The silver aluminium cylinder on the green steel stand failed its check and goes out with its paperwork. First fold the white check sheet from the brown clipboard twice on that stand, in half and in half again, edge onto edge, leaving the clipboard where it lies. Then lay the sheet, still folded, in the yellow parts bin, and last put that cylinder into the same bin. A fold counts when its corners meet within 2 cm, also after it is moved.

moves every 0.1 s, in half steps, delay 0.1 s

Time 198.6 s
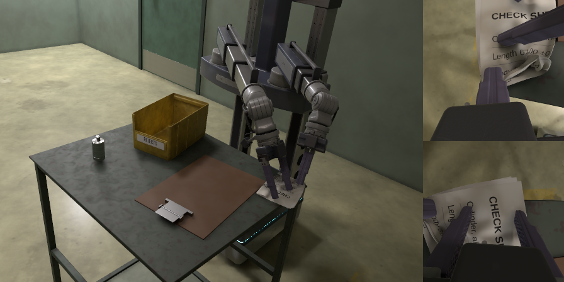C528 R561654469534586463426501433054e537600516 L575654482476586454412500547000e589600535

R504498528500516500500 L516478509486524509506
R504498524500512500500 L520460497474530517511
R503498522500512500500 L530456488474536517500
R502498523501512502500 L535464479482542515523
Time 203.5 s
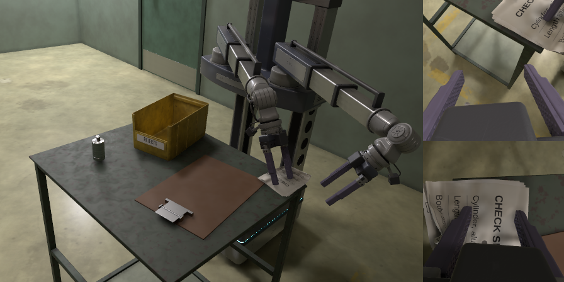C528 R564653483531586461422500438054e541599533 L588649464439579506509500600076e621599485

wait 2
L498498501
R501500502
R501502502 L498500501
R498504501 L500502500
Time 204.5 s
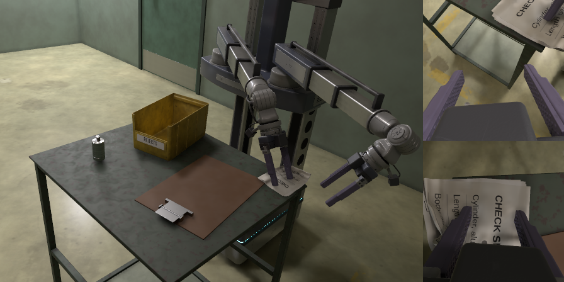C528 R564654483532586461422500438054e541600533 L588649464439579506509500600076e621600485

hold
hold
L499498503
R499500503 L499500503
R499502503
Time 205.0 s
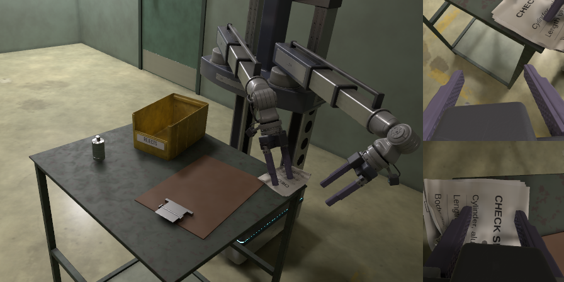C528 R564654483531587461422500437054e541599533 L588649464439579506509500600076e621599485

L500500500
hold
hold
hold
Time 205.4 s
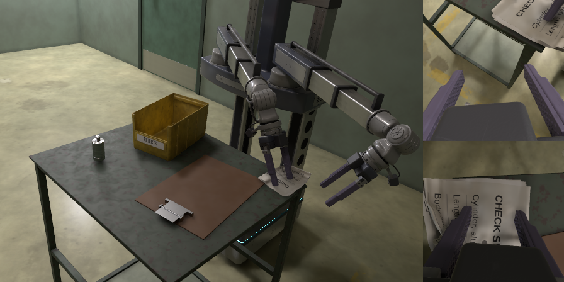C528 R564654483532586461422500438054e541600533 L588650464439579506509500600076e621600485

R498500501500500500490
R498500501500500500490
R498500501501500502490
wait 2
R500498500500500500490
R500498500500500500490
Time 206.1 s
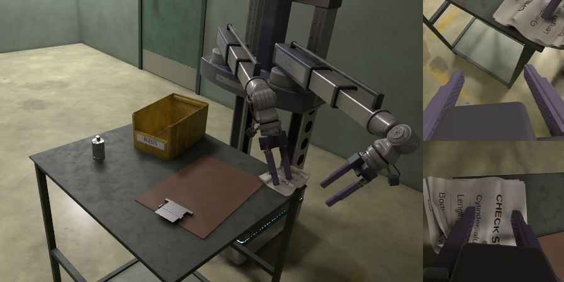C528 R564654483531586461422500438045e541600533 L588650464439579506509500600076e621600485

R498500501500500500490
hold
hold
hold
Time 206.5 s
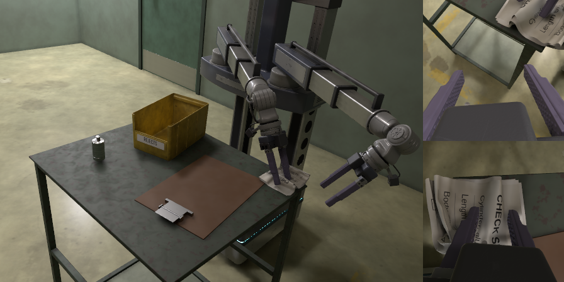C528 R564654483532586460422500438036e541600533 L588650464439579506509500600076e621600485

hold
R498496501 L498494501
R498486501e501486497 L498484501e500486500
R500468500500500500503e501470497 L498466501e500470500
R500452500e501458497 L499450503e502458499
R498446501e499452498 L499446503e502452499
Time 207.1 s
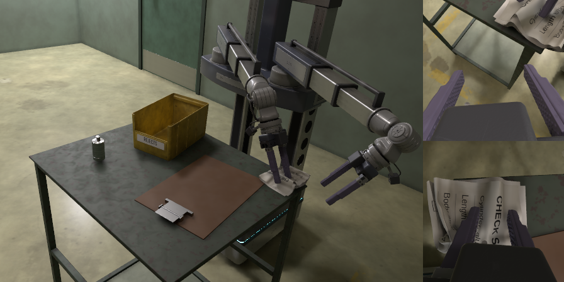C528 R564652483532586461422500438035e541597533 L588647464439579506509500600076e621597485

R498452501e501454497 L499450503e500454500
R498466501e501468497 L500464500e499468498
hold
R499496503500500500500
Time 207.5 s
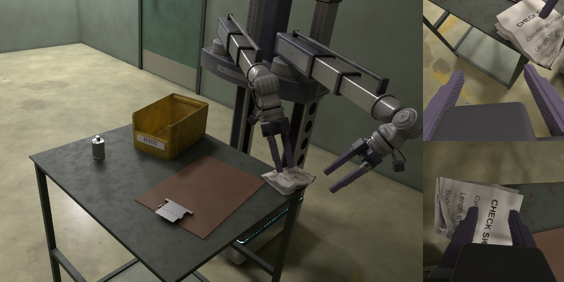C528 R564642483532586461422500438039e541588533 L588638464439579506509500600076e621588485

hold
L499496503
hold
hold
R498496501500490500500
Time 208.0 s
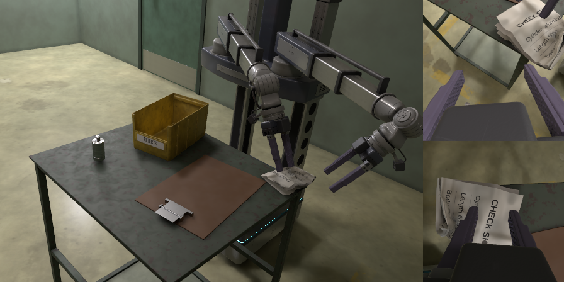C528 R564642483532586461422500438039e541588533 L588638464439579506509500600076e621588485

R497498499500476500500
R496498499501458502500
R492498503501446502497
R493496505500438500500
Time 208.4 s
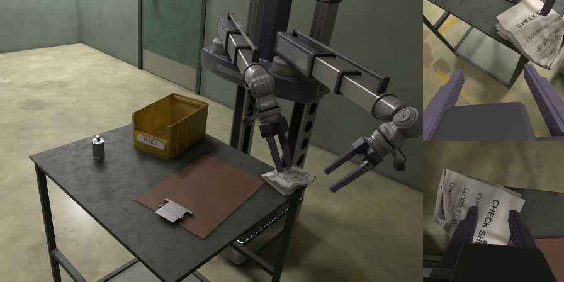C528 R563643483538587468437500422039e538588529 L588638464439579506509500600076e621588485

R494496506500436500500
R496496506502436499500
R496496506502436499500
R493496505500436500500
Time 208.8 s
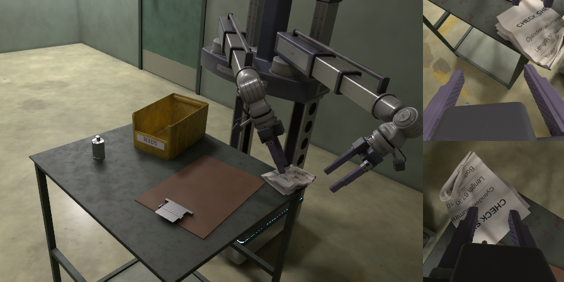C528 R562643484549587489477500403039e531588518 L588638464439579506509500600076e621588485

R493496505500436500500
R495496504500444500500
R495496504500456500500
R497496503500472500500
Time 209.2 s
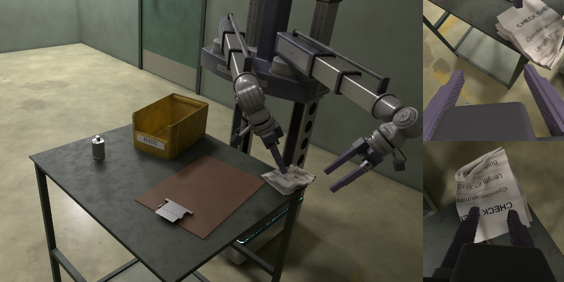C528 R561642484549586510519500402036e529588505 L588638464439579506509500600076e621588485

hold
hold
hold
R499504503 L498502501
R498518501e502520499 L498518501e499520498
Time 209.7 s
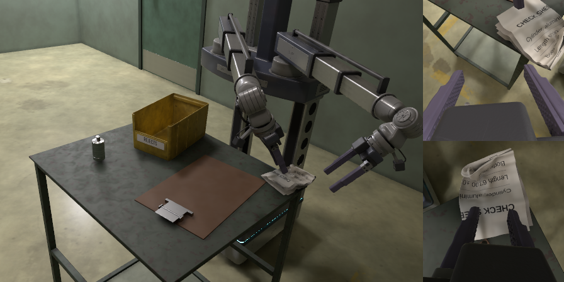C528 R561642485548586514527500404036e529588501 L588638464439579506509500600076e621588485

R498536501e502536499 L499534503e500536500
R500546500e502546499 L501544502e500546500
R501544502e502546499 L501542502e502546499
R501530502e502534499 L498530501e501534497
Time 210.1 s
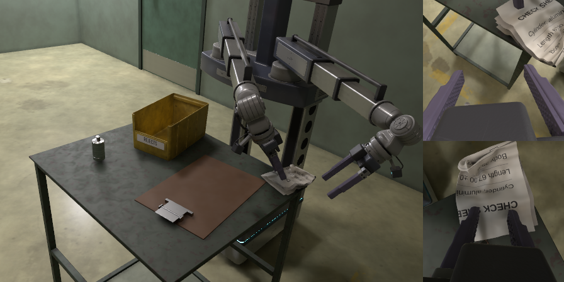C528 R561649485548587514527500404036e530595501 L588644464439579506509500600076e621595485

R499514503e500516500 L498512501e499516498
hold
R498496501500500500497
R498496501500500500496
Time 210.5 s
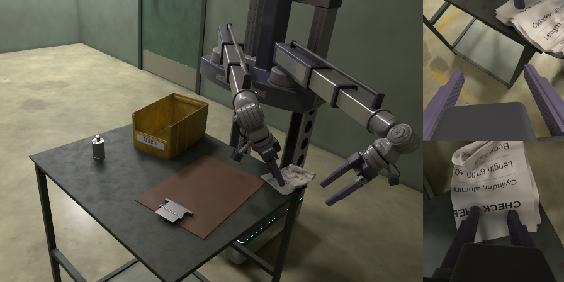C528 R561654485548587514527500404036e530599501 L588649464439579506509500600076e621599485

R498496501500500500508
hold
hold
hold
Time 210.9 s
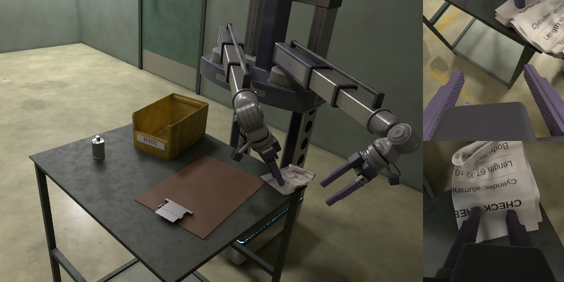C528 R561653485548586514527501404033e529599501 L588649464439579506509500600076e621599485

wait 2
R501498502 L499498503
R501500502
L499500503
R498500501
L500498500
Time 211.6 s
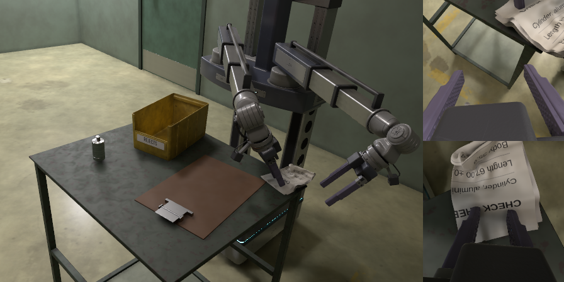C528 R561654485548587514527500404033e530599501 L588649464439579506509500600076e621599485

hold
hold
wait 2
R499500503 L499498503
L499500503
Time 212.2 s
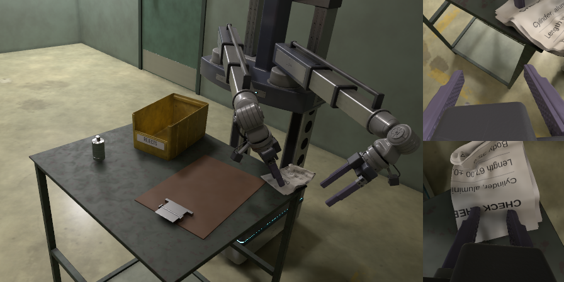C528 R561654485548586514527501404033e529600501 L588649464439579506509500600076e621600485

hold
R500500500
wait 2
R502500506500496500500 L501492508499492504495
R505500509500492500500 L503486520501484510486
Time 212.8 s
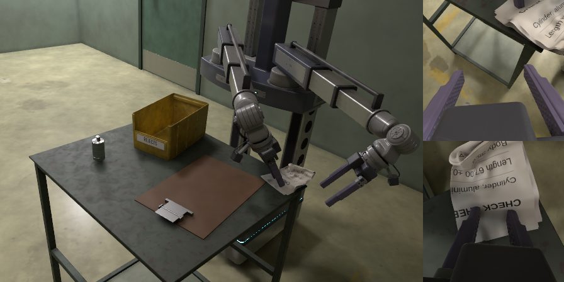C528 R561654485548586514527500404033e529600501 L588650464439579506509500600076e621600485

R509500514498490501500 L504478535500474513500
R512500517498488501500 L503476544499468515482
R515500518501486502500 L498478554498466513500
R517500519501484502500 L491484560499466509490
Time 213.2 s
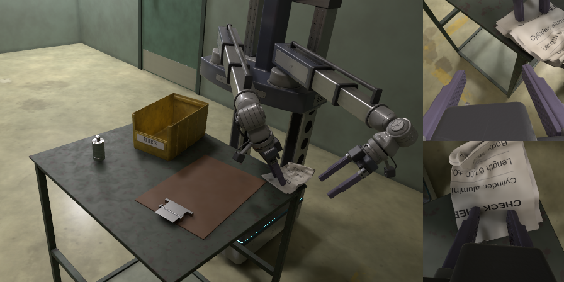C528 R562654487548586516533499406033e531600502 L589646471432573495492500600067e624600498

R517500519500484500500 L485490567500466506500
R516500522500486500500 L481494568499468503500
R515500520500486500500 L474498566500468500500
R515500518500486500500 L467500564501470497500
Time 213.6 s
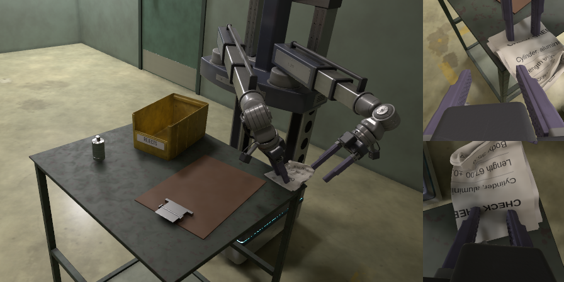C528 R565654490546586522543500410033e535600502 L587644484432570478469500595057e621600522

R514500516500488500500 L459504563501472497500
R511500513500490500500 L453506559502474495500
R505500509 L456506549502478495500
R502500506 L464506536503484497500
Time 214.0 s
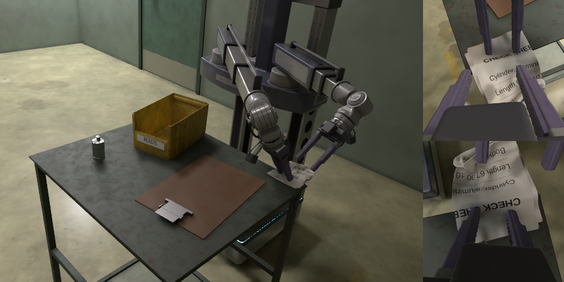C528 R568654493544586525550500413033e538600502 L579645497440572465450500586057e610600543

L479502520501492497500
hold
L498498501500500500500
R501500502
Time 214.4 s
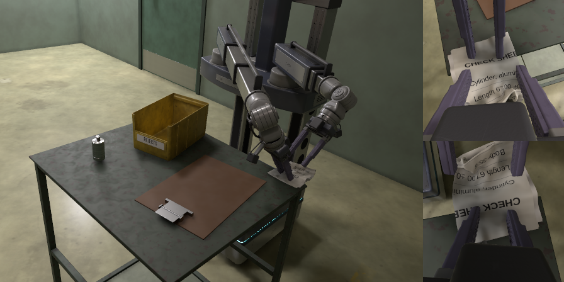C528 R568654493543586526551500414033e538600502 L574646502444573461443500582057e604600551

hold
L497502499501498497500
L497510497504494494500
L497518497509490490500
L497524499512486485500
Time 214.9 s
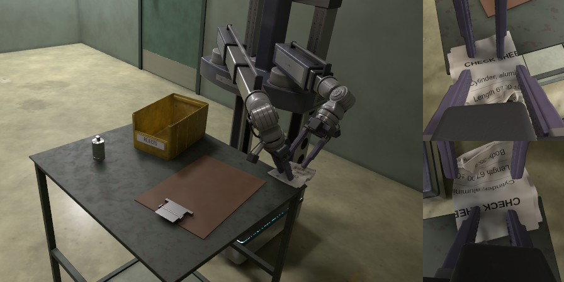C528 R568654493543586526551500414033e538600502 L574647501447575461441500581057e603600550

L497526499513486483500
L497526499515486482500
L495526498515486482500
L495526498517486481500
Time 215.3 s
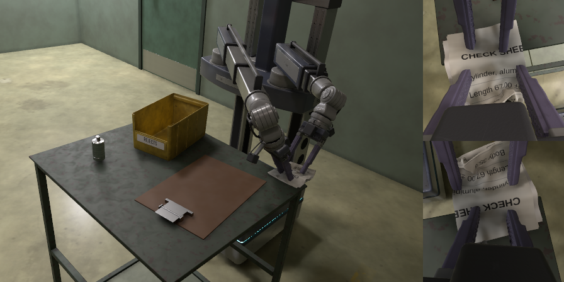C528 R568654493543586526551500414033e538600502 L574653501460584464433500574057e597600548

L494524496517490481500
L494522496519492483500
L494522496519494483500
L494518494519498481497
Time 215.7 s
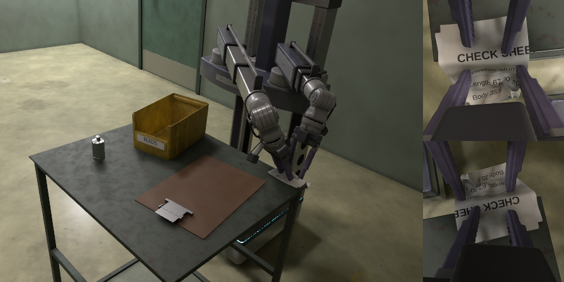C528 R568654493543586526551500414033e538600502 L573658500474593473428500569057e589600543

L494514494519500483496
L494510494516500486509
L495504498509500490500
L496500499505500496500
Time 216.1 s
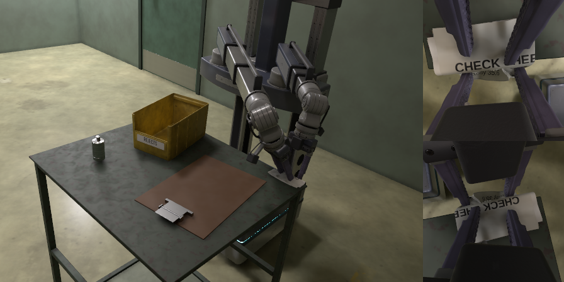C528 R568654493544586526551500414033e538600502 L572661499485598484427500569053e583600534

L498498501
hold
hold
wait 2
L497500499502500495500
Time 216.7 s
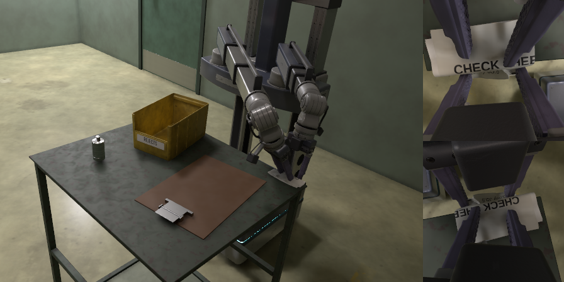C528 R568654493544586526551500414033e538600502 L572662499485598485427499568056e582600533

L497502497506500494500
L494500496506500494500
L497500499
L501496502497500503500
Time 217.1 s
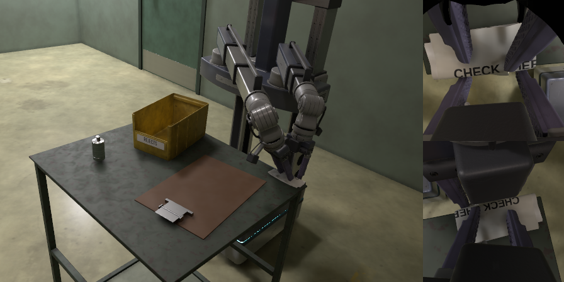C528 R568654493544586526551500414033e538600502 L571662498489599488427500568056e580600530

L504490505489500510500
L507484508481502517500
L508476510474502524500
L509468507473506526500
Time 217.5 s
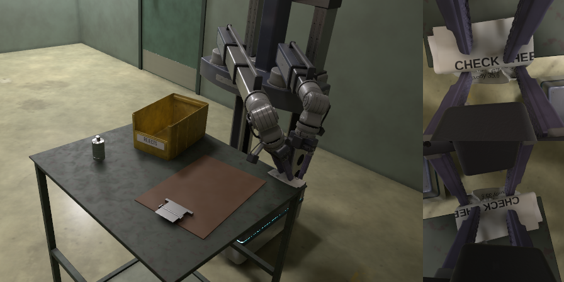C528 R568654493544586526551500414033e538600502 L572660499480596479428500569056e584600536

L510464505473510526500
L511460500475514526500
L513458495477518525500
R497500499499502503500 L517456488479522524500
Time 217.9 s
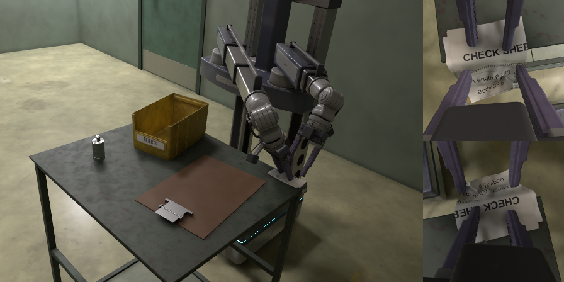C528 R568654493544586526551500414033e538600502 L575653500460585465433500575056e595600546

R496500495499504503500 L521458480483524523505
R493500492500508500500 L527464467486528520500
R490500489500512500500 L534470456489532517509
R487500486498512501500 L537480447493532511500
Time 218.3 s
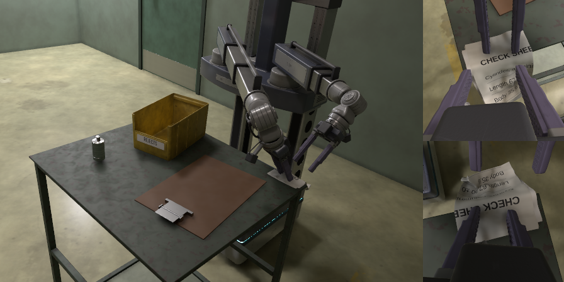C528 R567654492545586524547500412033e538600502 L580646495441573465449500586056e608600543

R484500484499514503500 L535488441498532505512
R483500483499514503500 L529496439500532500500
R483500483499514503500 L525502438501534497503
R486500484498514501500 L517508439502536493500
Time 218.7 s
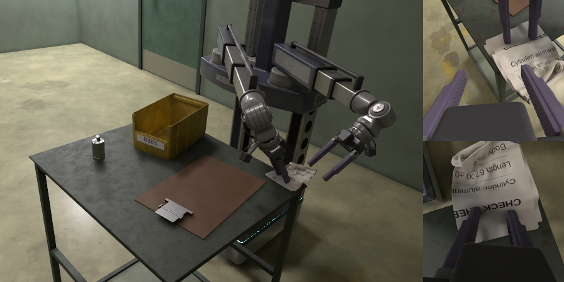C528 R565654489546586520539500408033e534600502 L587644483432570479470500595072e621600523

R487500486500516500500 L509514440501536491503
R487500486500514500500 L501518442502536487500
R487500486498512501500 L497520444501534485500
R487500488499510503500 L494516453500528487500
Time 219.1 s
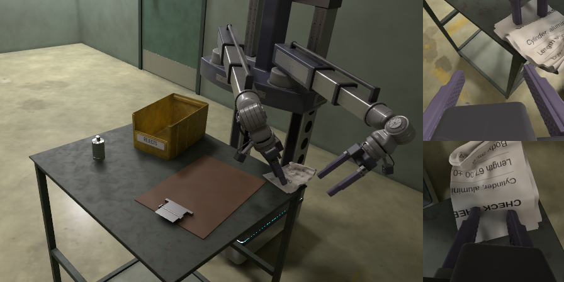C528 R563654487548586516530500405033e531600502 L589647470434575498496500600075e624600499

R490500491499508503500 L497512467500522489500
R494500494 L496506482500512494500
hold
hold
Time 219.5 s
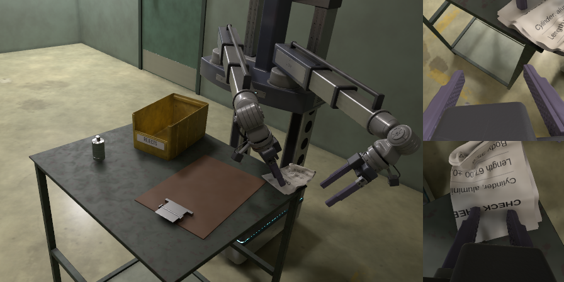C528 R561654485549586513526500403033e530600502 L588650464439579506509500600075e621600485

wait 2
L500498500
R496498499 L500496500
R496490499e502488499 L500488500e499488498
R497474499e502474499 L498472501e499474498
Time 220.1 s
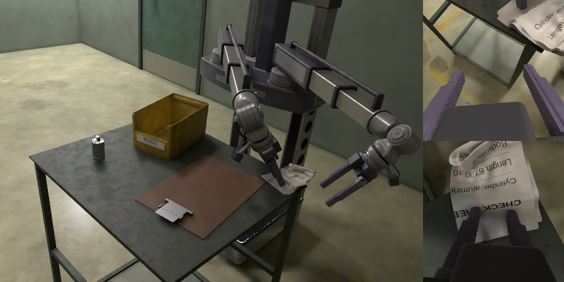C528 R561654485549586513526500403033e530600502 L588649464439579506509500600075e621600485

R498458501e502460499 L499456503e499460498
R499452503e502456499 L499452503e499456498
R499462503e500464500 L499462503e499464498
R500480500e502484499 L498480501e499484498
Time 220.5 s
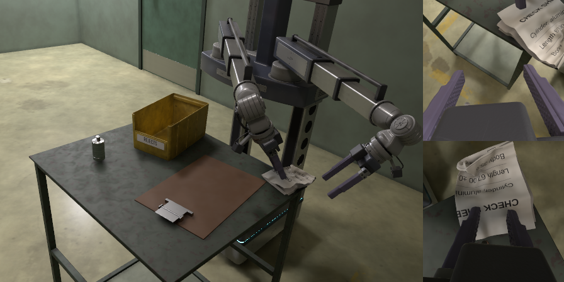C528 R561647485548587513526500403034e530593502 L588642464439579506509500600075e621593485

hold
hold
hold
R499496503
hold
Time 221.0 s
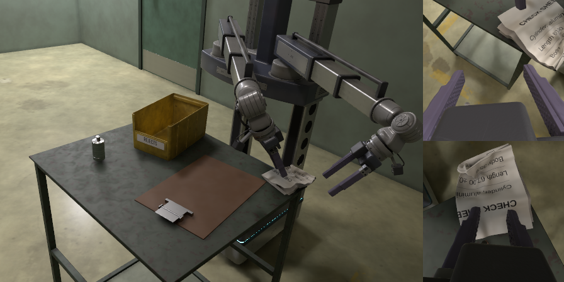C528 R561646485548587513526500403034e530591502 L588641464439579506509500600075e621591485

R499496503500512500500 L507496502
R501496502500530500500 L520496502
R501496502500552500503 L537496502500500500495
R501496502500570500500 L551496501
R500496500500584500504 L558496503500500500491
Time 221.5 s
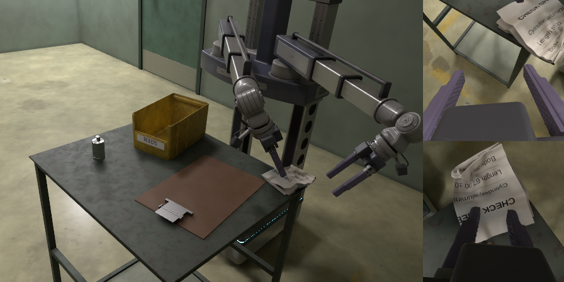C528 R561646485550587504506500400034e529591508 L592641464439579506509500600075e624591485

R501496502500588500500 L562496502
R500496500498588501500 L560496502500502500496
R500498500498588501500 L562496502
R502498499500588500504 L559498500499500498496
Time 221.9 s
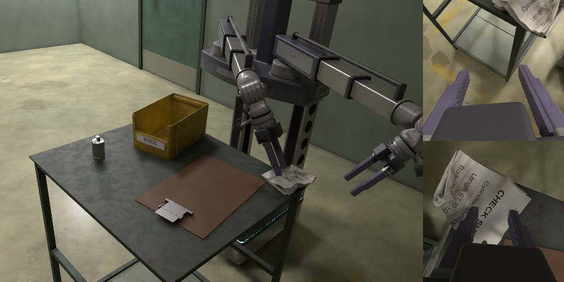C528 R561646485543587474448500415038e533591526 L605641464438579506509499600062e635591484

R502496499500588500500 L560498502
R503496501500588500500 L554496502
R501496502500588500500 L545496501500500500500
R500496500500588500503 L527496499
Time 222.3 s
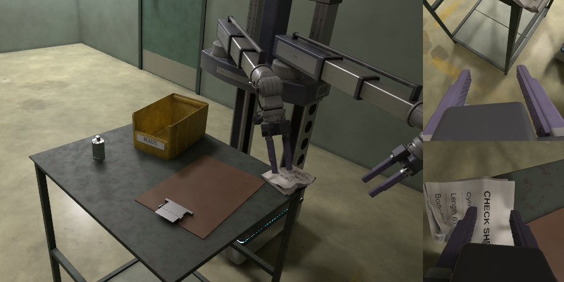C528 R562646485519587454408500462042e546591538 L617641464439579506509500600058e646591484

R500496500500590500500 L511496500
R500498500500590500500 L501496502500500500497
R500496500500590500500
R498496501500588500503
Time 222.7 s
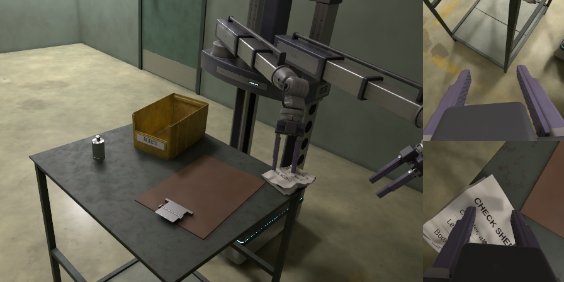C528 R562646484488587452403500524045e563591539 L621641464439579506509500600058e649591484

R500496500500588500500
R500496500500580500500
R500496500500566500500
R498496501500544500500
